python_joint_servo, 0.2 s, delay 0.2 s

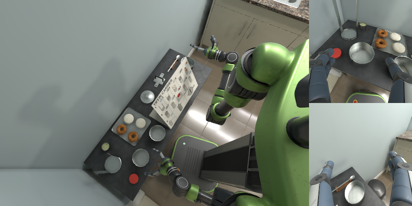R joints 90 -7 122 76 -84 34, 268 -669 1087, 60 -77 -22, -79 -62 1, 126, tips 0 -75 146, 12 74 147, -12 74 147. L joints -6 -44 132 53 -44 51, 371 144 925, 81 2 -58, 3 -100 0, 123, tips 0 71 145, 12 -70 147, -12 -70 147. Torso joints 661. Base. Camera 296 161 1937, 15 -35 -92, -95 -31 -4
right.servo_j([1.576, -0.119, 2.126, 1.331, -1.474, 0.597])
right.gripper.move(0.126)
right.move_thumb(0.000, -0.075, 0.146)
right.move_index(0.012, 0.074, 0.147)
right.move_middle(-0.012, 0.074, 0.147)
left.servo_j([-0.100, -0.766, 2.296, 0.930, -0.769, 0.893])
left.gripper.move(0.123)
left.move_thumb(0.000, 0.071, 0.145)
left.move_index(0.012, -0.070, 0.147)
left.move_middle(-0.012, -0.070, 0.147)
torso.move(0.661)
base.move(0.000, 0.000, 0.000)

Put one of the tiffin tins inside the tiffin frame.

right.servo_j([1.614, -0.017, 1.943, 1.287, -1.769, 0.592])
left.servo_j([-0.210, -0.664, 2.126, 1.016, -0.520, 0.766])
left.gripper.move(0.124)
